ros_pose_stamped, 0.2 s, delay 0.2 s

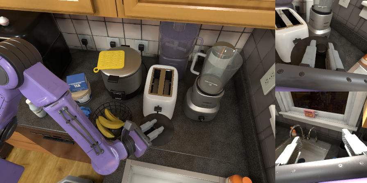R 500 -377 512, 87 45 -20, 48 -86 16, 94. L 566 374 239, 62 72 -31, 76 -65 0, 26. Camera 568 117 815, -14 56 -81, 98 19 -4
right_pose: {position: {x: 0.5004, y: -0.3774, z: 0.5116}, orientation: {x: -0.736, y: -0.242, z: -0.625, w: 0.097}}
right_gripper: {position: 0.0940}
left_pose: {position: {x: 0.5658, y: 0.3738, z: 0.2392}, orientation: {x: -0.737, y: -0.336, z: -0.533, w: 0.245}}
left_gripper: {position: 0.0259}

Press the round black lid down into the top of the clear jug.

right_pose: {position: {x: 0.5002, y: -0.3772, z: 0.5118}, orientation: {x: -0.736, y: -0.242, z: -0.625, w: 0.097}}
left_pose: {position: {x: 0.5923, y: 0.3728, z: 0.3569}, orientation: {x: -0.754, y: -0.297, z: -0.545, w: 0.216}}
left_gripper: {position: 0.0002}
